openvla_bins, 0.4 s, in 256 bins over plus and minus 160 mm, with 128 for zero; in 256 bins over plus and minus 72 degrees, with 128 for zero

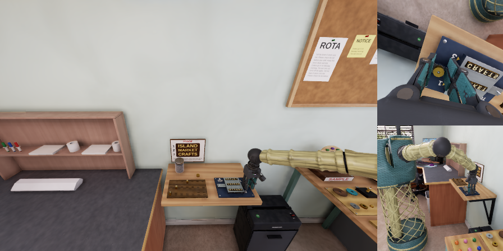R 387 386 818, 0 91 41, -99 5 -11, 30. Base. Camera 729, 0 -91 -41

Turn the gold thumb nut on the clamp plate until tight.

133 126 131 128 76 104 69 128 128 128
